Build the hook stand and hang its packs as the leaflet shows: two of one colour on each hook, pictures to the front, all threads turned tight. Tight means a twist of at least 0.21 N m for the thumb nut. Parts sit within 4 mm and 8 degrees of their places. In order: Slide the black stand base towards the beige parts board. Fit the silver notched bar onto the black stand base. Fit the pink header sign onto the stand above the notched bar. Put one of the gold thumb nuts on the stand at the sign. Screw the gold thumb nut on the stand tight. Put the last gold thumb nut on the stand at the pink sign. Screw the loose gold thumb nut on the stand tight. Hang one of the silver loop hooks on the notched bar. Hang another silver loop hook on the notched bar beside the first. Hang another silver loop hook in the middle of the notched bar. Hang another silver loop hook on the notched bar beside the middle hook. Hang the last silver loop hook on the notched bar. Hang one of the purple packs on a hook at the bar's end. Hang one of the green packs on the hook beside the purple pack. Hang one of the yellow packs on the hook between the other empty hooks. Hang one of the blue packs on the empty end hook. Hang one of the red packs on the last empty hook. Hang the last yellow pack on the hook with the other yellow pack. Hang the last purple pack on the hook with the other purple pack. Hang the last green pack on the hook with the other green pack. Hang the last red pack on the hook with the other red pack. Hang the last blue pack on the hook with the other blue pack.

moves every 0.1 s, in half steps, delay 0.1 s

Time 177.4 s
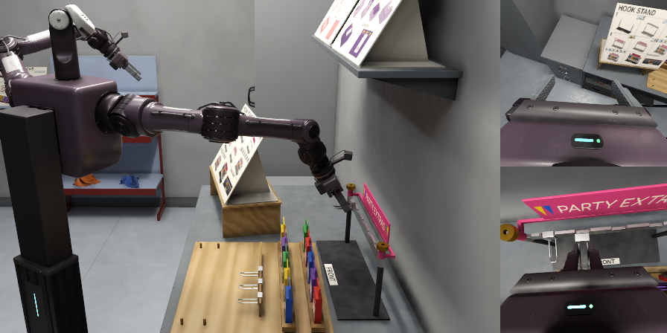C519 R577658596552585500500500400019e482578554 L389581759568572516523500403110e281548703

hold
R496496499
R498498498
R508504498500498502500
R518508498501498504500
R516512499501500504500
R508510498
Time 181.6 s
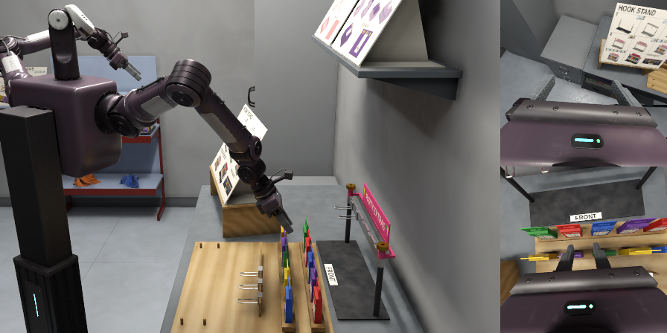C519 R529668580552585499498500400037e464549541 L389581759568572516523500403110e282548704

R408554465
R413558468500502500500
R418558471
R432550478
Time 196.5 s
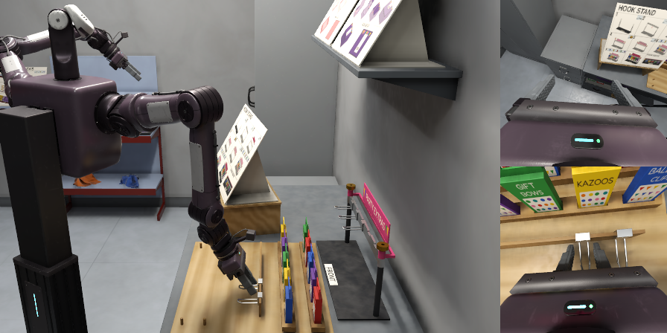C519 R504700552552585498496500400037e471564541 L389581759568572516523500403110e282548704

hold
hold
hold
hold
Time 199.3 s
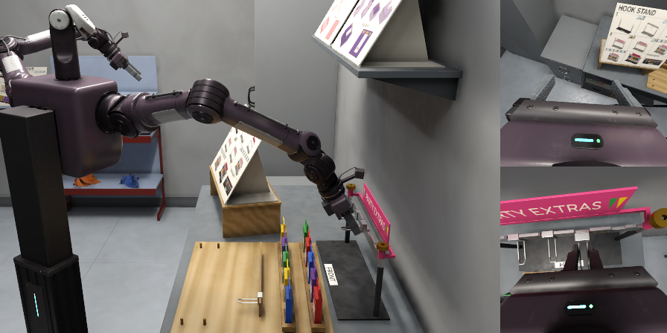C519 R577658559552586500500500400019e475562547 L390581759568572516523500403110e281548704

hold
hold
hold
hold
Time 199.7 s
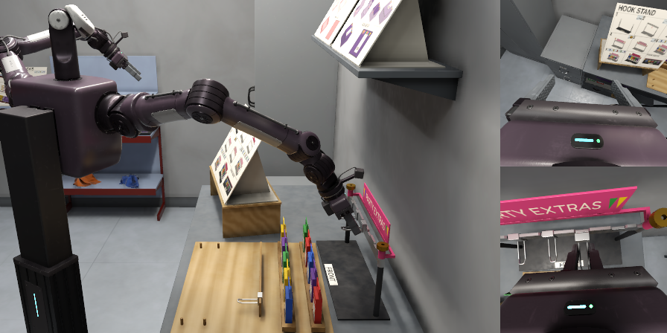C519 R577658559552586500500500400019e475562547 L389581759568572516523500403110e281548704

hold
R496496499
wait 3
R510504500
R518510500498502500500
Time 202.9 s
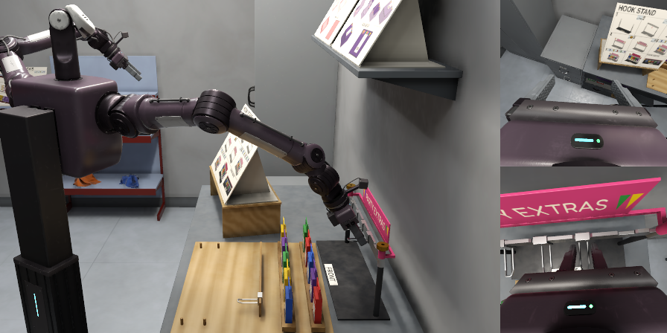C519 R581665559554584499499499400029e478569549 L390581759568572516523500403110e281548704

R456456495
R436464489e466438485
R412476480
R396490473500502502500
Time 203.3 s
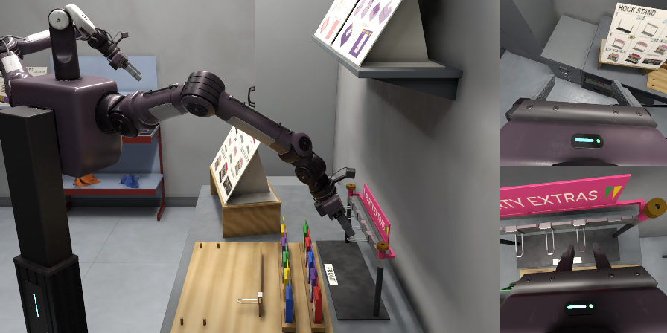C519 R569657557554584498499498400037e472557546 L389580759568572516523500403110e281548704

R392500472
R394514472
R398528471
R400538473
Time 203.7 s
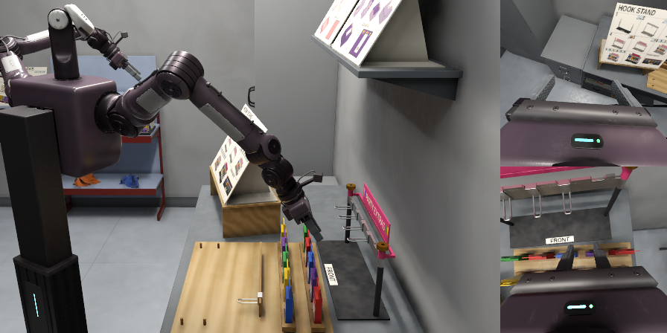C519 R546659551553585498498499400037e460545541 L389580759568572516523500403110e281548704

R402544472
R403548470502502502500
R405548467
R407550469
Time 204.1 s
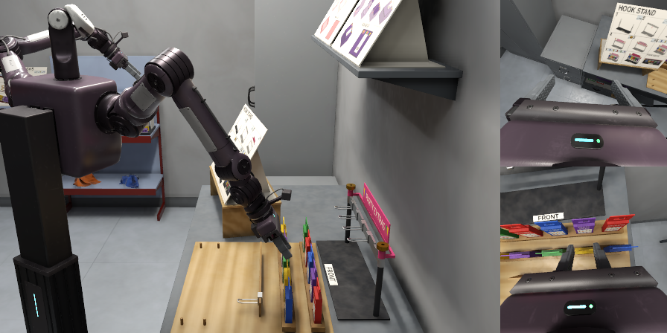C519 R525669544553585498497500400037e454542538 L389581759568572516523500403110e282548704

R410556470
R414560472
R419562475e528540496
R432554478500502500500
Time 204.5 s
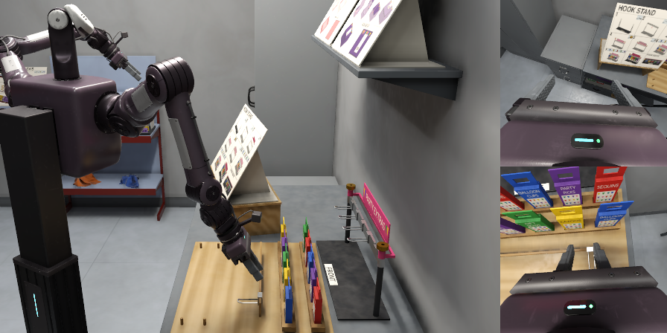C519 R506682538553585498497500400037e455547535 L389581759568572516523500403110e282548704

R451538482
R471522490
hold
hold
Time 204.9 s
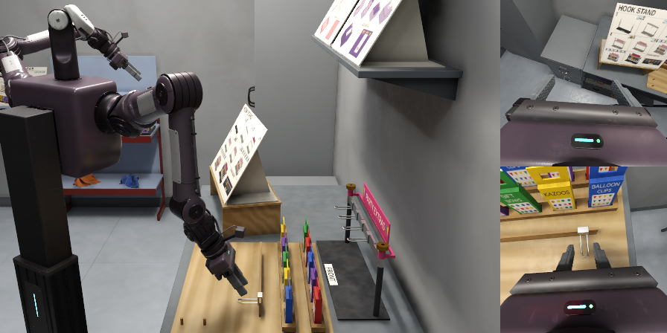C519 R497689535553585498497500400037e459554535 L389581759568572516523500403110e282548704

R498498498
hold
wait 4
R506514499
R516528499
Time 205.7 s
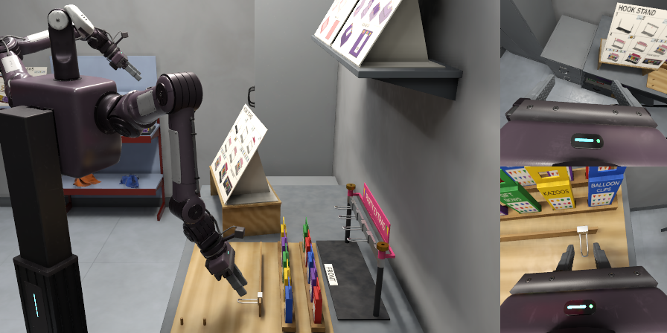C519 R497689535552585498497500400037e460554535 L389581759568572516523500403110e282548704

R522536499e533536511
R524538499e543538521
R518532498500502500500e537532521
R512522499e524522515
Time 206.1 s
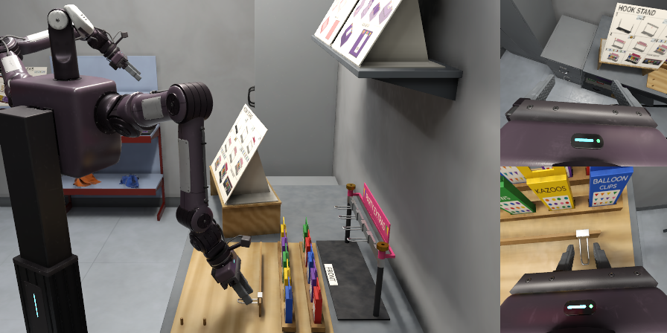C519 R501696535552585498497500400037e466561538 L389580759568572516523500403110e282548704

R503510497500500500500e512512508
Re502502502
hold
R498498500500500500475
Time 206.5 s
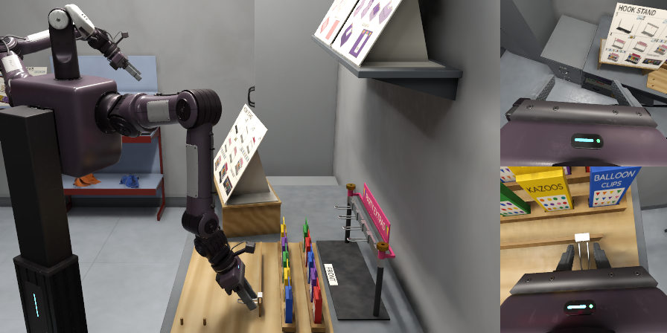C519 R504700534552585498496500400037e470565540 L389581759568572516523500403110e282548704

hold
Re508502509
hold
hold
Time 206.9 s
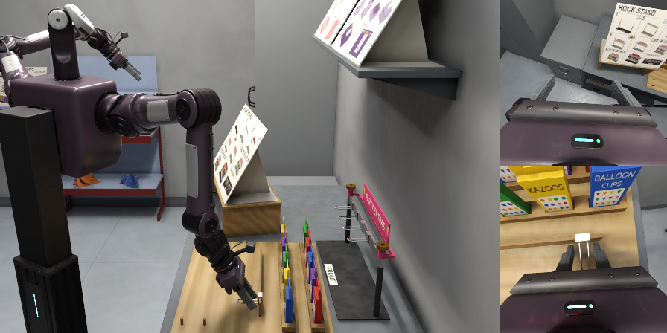C519 R504700535552585498496500400037e470564540 L389581759568572516523500403110e282548704

hold
hold
hold
R498498498500500500492
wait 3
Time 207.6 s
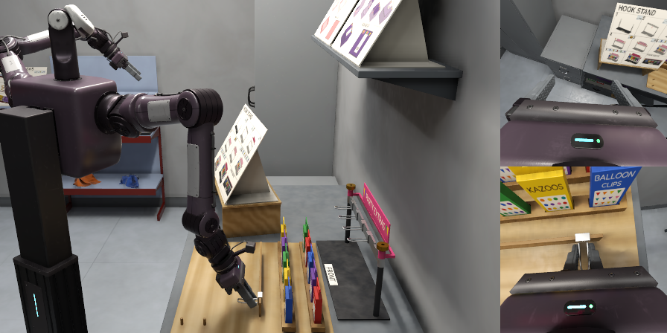C519 R504700535552585498496500400019e471565541 L389581759568572516523500403110e282548704

R498482498
R500462500
R506442501
R517428502
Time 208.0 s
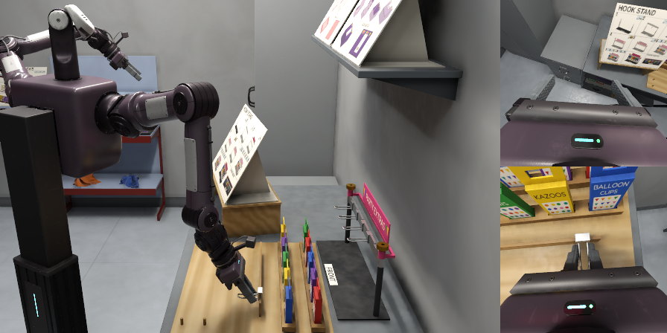C519 R504695535551586498496500400019e468560540 L390581759568572516523500403110e282548704

R533420503
R548420506
R560424505500498500500
R569432506
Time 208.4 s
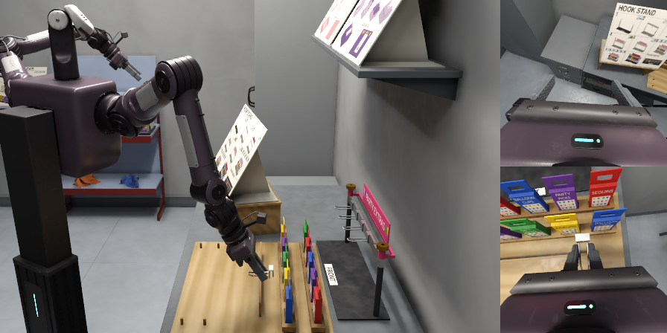C519 R513678536552585498496500400019e459546540 L389581759568572516523500403110e282548704

R581444507
R589458505500498500500
R593470506
R593476506
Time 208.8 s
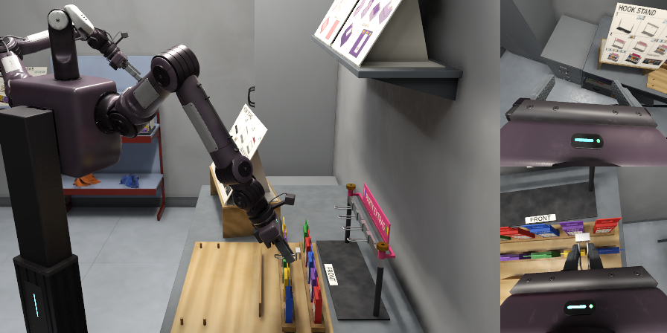C519 R531667537552586499498500400019e457541542 L389581759568572516523500403110e282548704

R595478506
R594476508500498498500
R593476506
R593476502
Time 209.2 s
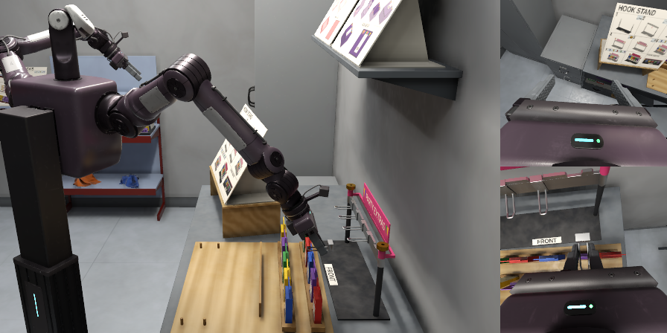C519 R553662540552585499499500400019e463546543 L390581759568572516523500403110e282548704

R589480503500498500500
R580482503
R560486501
R537490500
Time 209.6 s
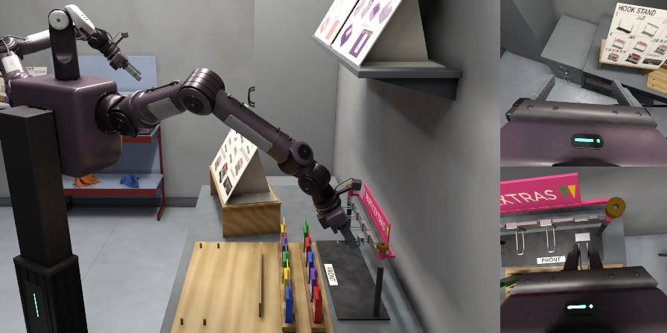C519 R573659541551586500500500400019e472556546 L390581759568572516523500403110e282548704

R516492499
R502494498
hold
hold
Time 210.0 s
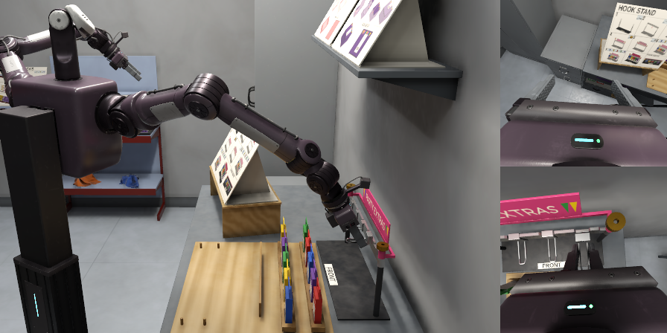C519 R576658540552586499500500400019e474559547 L389581759568572516523500403110e281548704

hold
hold
hold
hold
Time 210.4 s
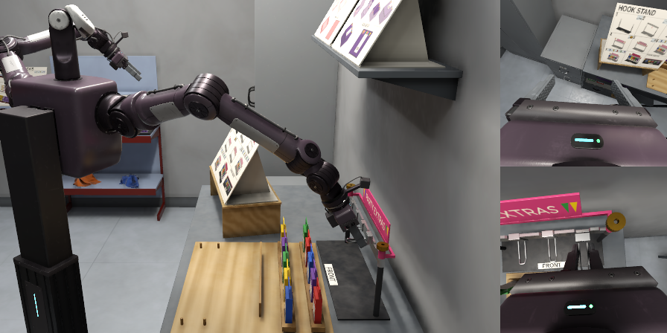C519 R577658541552586500500500400019e474559547 L390581759568572516523500403110e281548704

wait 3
R498496498
hold
hold
R508504500496500501500
R520510500492500502500
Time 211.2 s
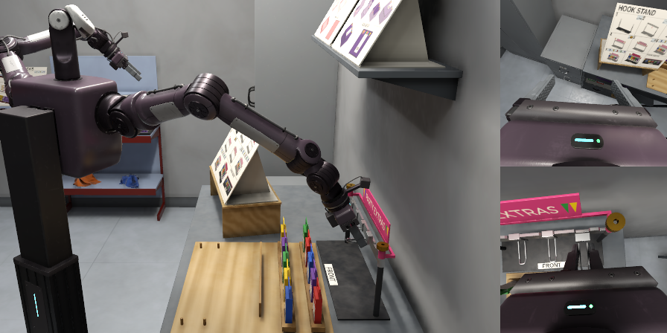C519 R577658540552586499500499400019e474559547 L389581759568572516523500403110e281548704

R518514498494500501500
R510510498496500501500
R504504499
R502500498
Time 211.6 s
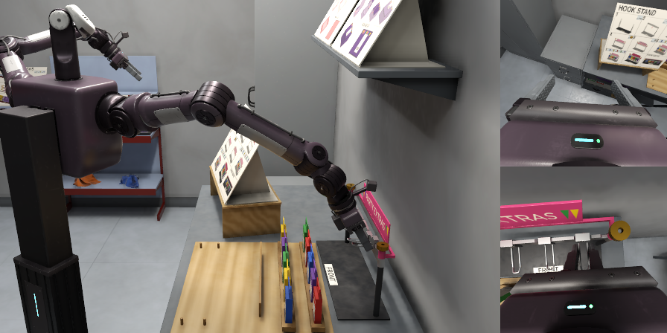C519 R581661541550586496500495400019e477564550 L390581759568572516523500403110e282548704

R500498498
R500500500
R500502500
R500506500
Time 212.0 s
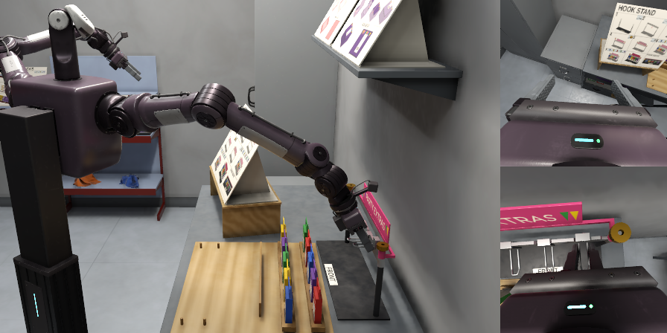C519 R582661540551586496500495400019e478565550 L389580759568572516523500403110e281548704

R498514498
R498522498500500498500
R498524498
R498516500501500496500
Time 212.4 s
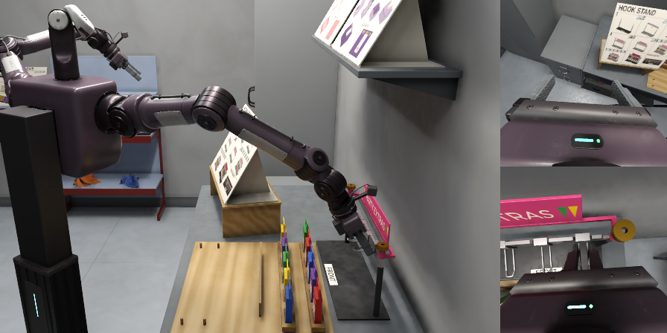C519 R582665540551586495500495400019e479567550 L390581759568572516523500403110e282548704

R498504500
R498498500
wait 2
R498496500500500500510
hold
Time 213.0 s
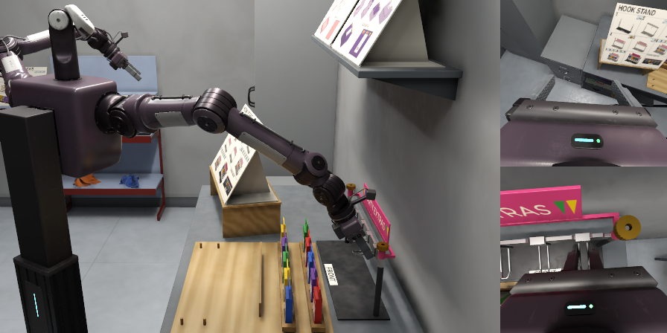C519 R582667540552585496499495400019e479568550 L389580759568572516523500403110e281548704

hold
hold
hold
hold
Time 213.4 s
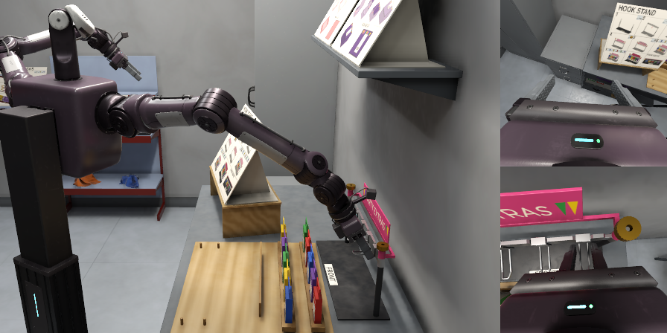C519 R582666541552585496499495400029e479568550 L389581759568572516523500403110e281548704

R493496497
R487484499
R480470500500500500540
R470460502500500498540e482452494
R461460508502500498540e476444495
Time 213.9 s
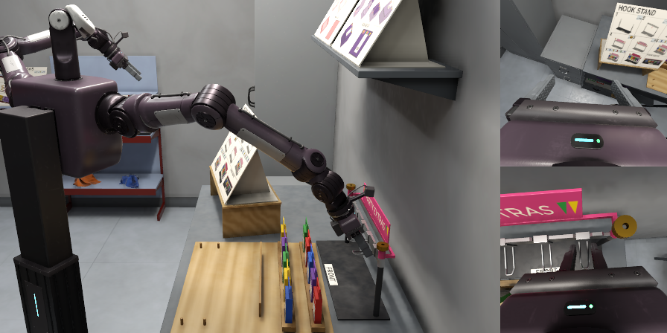C519 R580664541552585496499495400029e477564549 L390581759568572516523500403110e281548704

R444470524502500498540
R429482540501500496540
R421490550501500496529
R420498554501500496500
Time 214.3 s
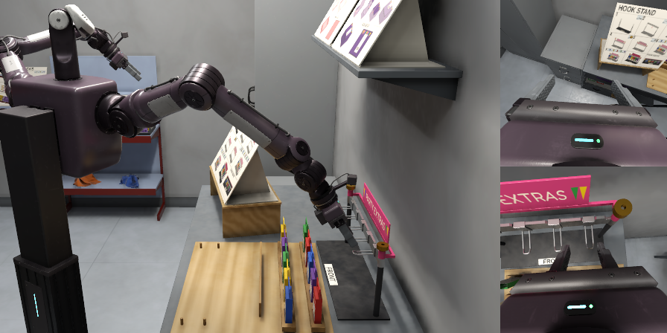C519 R568657546555584496499496400060e470551547 L389581759568572516523500403110e281548704

R421510560501502496500
R426518565501502496500e488482501
R431522568503500495500e497490503
R435526567503500495500
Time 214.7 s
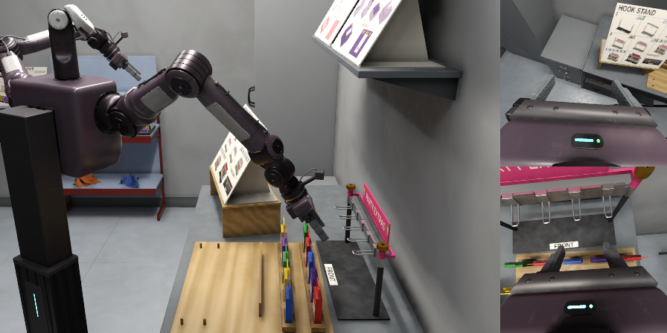C519 R551659559558582496498497400074e464544546 L389580759568572516523500403110e282548704

R433528568503500495500
R431526568501500496500
R430526566501500494500
R432530566503502493500
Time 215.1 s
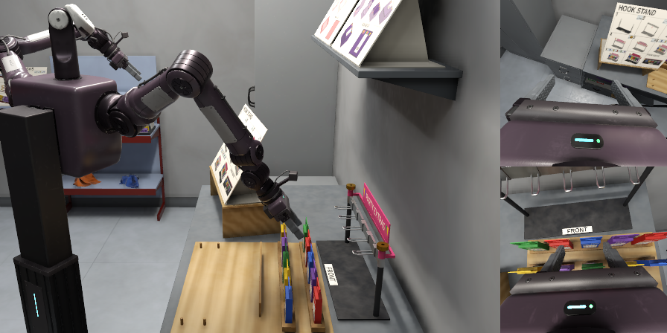C519 R539664572560580497498498400074e465545545 L390581759568572516523500403110e281548704

R437532561
R444532555501500496500
R456526540
R469518525
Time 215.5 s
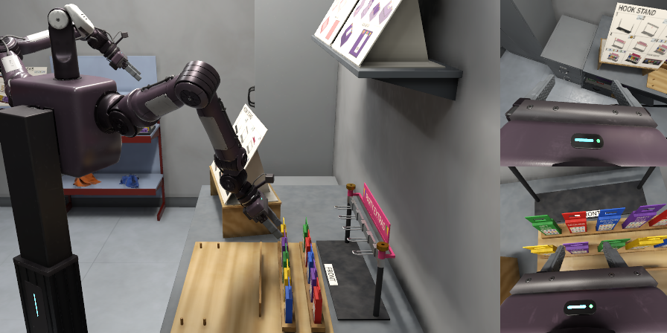C519 R523672587564577498497499400074e470552546 L389581759568572516523500403110e281548704

R484508512
R495502503502500500500
R498498498
hold
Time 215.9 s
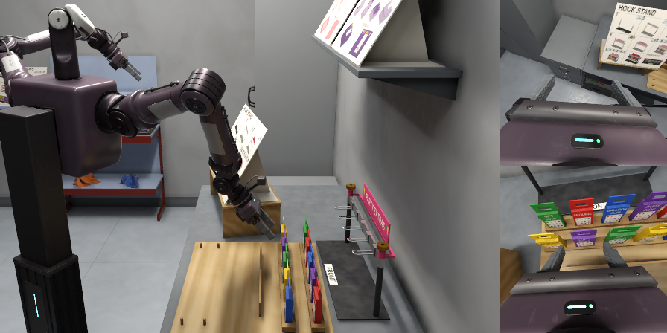C519 R519675591564577498497500400074e472556546 L389581759568572516523500403110e281548704

hold
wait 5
R500500498
hold
hold
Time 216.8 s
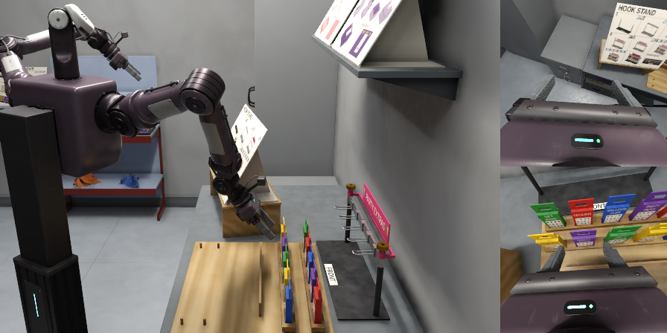C519 R519674591564577498497500400074e472556546 L389581759568572516523500403110e281548704

hold
R509512496
R523528495
R534540497
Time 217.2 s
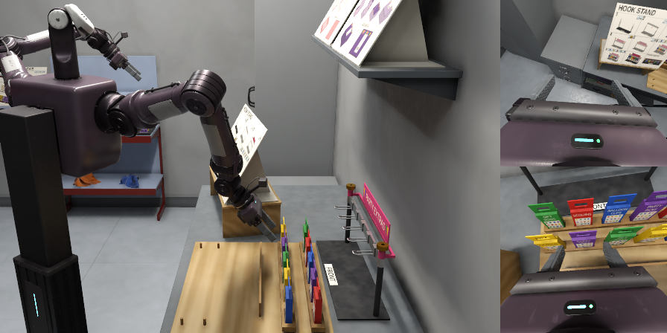C519 R521677591564577498497500400074e473557547 L389581759568572516523500403110e281548704

R538544496
R530534496
R518522496
R506508499
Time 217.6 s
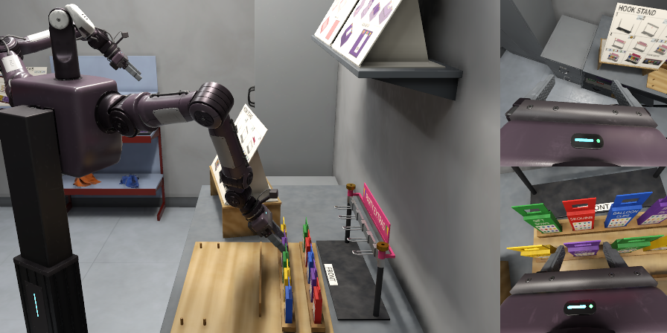C519 R529685590564577498497500400074e477564548 L390581759568572516523500403110e281548704

hold
hold
R498498498500500500480
hold
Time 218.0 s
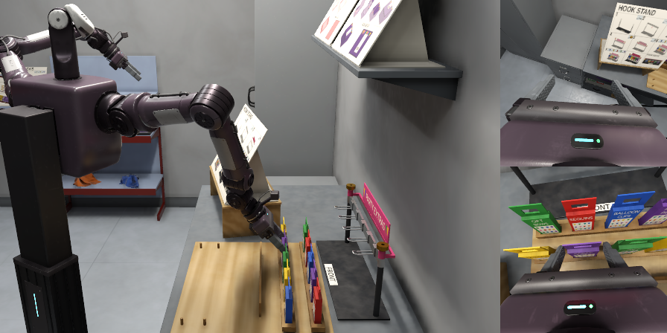C519 R529686590564577498497500400074e477566549 L389581759568572516523500403110e281548704

hold
R498500500
hold
hold
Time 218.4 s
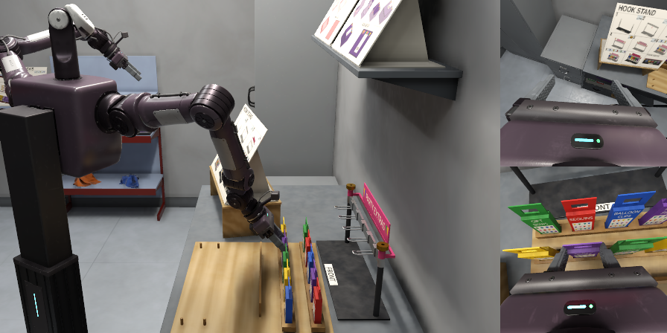C519 R529686590564577498497500400057e478566549 L389581759568572516523500403110e281548704

hold
hold
R498478498
R500454498
R509428494
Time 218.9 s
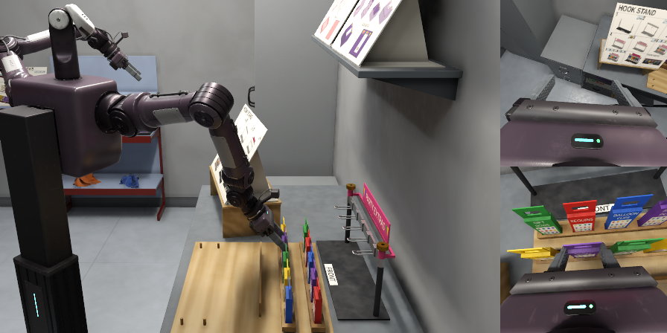C519 R529683590564577498497500400057e477565548 L390581759568572516523500403110e281548704

R518410490
R529400481
R537402474
R544414458500498500500
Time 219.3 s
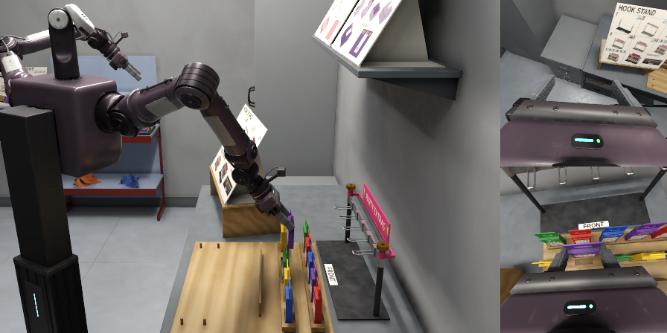C519 R535664587564577498497500400057e469552545 L389581759568572516523500403110e281548704

R551430442
R556452427
R557476416e488486503
R557504412500498498500
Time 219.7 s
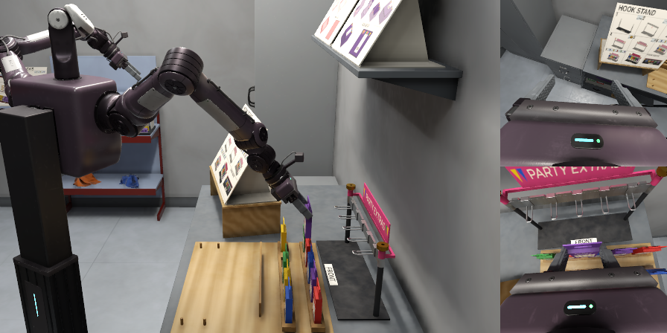C519 R547651574564577499498500400057e460543542 L389581759568572516523500403110e281548704

R550526411
R541546415
R531558418500498500500
R524560423
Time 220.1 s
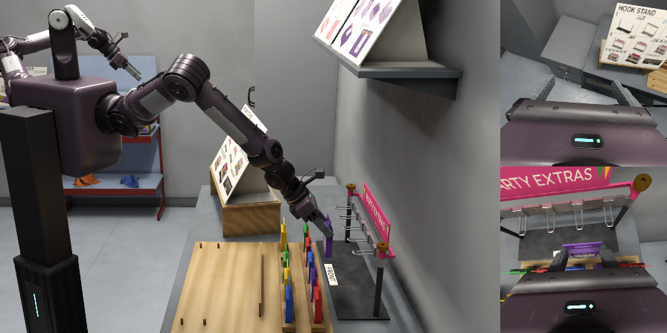C519 R558658555564577499499500400057e463547542 L389581759568572516523500403110e282548704

R522556430
R517542447
R513526464
R506512482
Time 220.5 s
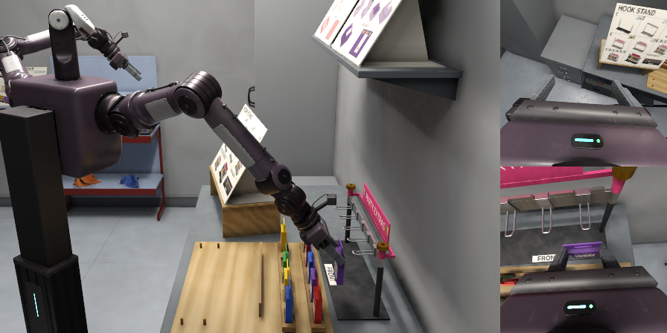C519 R563670542564577500500500400057e470557543 L390580759568572516523500403110e282548704

hold
hold
hold
hold
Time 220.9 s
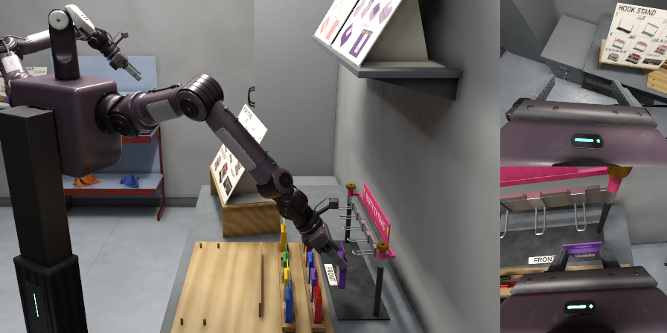C519 R564671540564577500499500400057e471559543 L389581759568572516523500403110e281548704

hold
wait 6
R496496499
hold
hold
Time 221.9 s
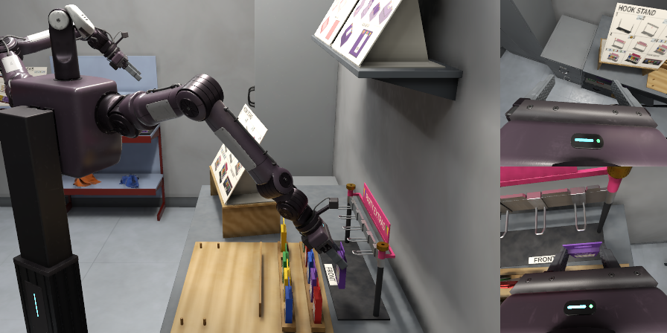C519 R564671540564577500499500400057e471559543 L389581759568572516523500403110e282548704

R498498500
R500498500
R512498499500500498500
R525500501
R531502500500498498500
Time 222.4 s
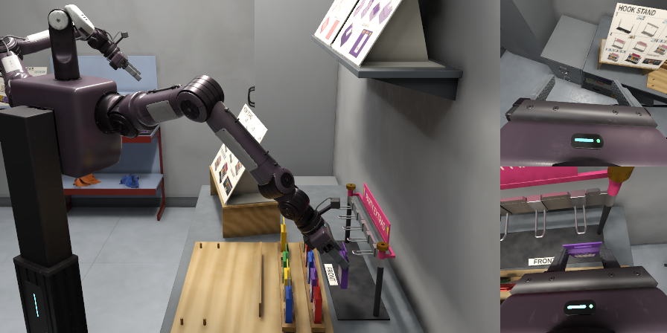C519 R566671540565576499499500400057e471559543 L389581759568572516523500403110e282548704

R530500498
R528498498
R528498498
R529500500
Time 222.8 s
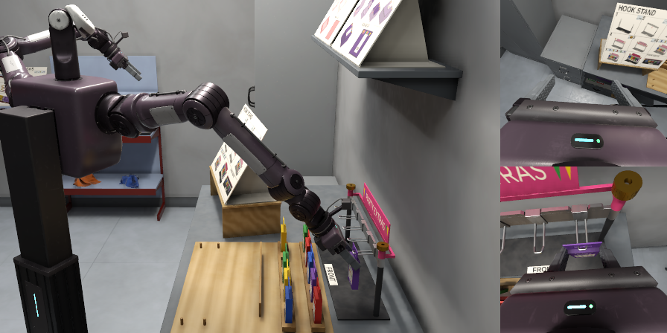C519 R574671540565576500500500400057e474564545 L390581759568572516523500403110e282548704

R529500500
R526502498
R520502500
R510500500
